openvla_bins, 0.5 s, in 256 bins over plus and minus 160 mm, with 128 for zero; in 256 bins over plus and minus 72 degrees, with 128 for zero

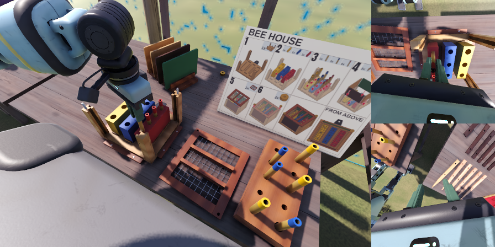R 475 91 157, 0 62 78, 96 -21 17, 48. L -127 -23 430, -1 62 78, -74 -53 42, 11. Base. Head 29 52. Camera 481, 0 -62 -78

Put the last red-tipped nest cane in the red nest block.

128 128 128 128 128 128 112 128 152 159 128 128 128 16 128 128 128 128 128
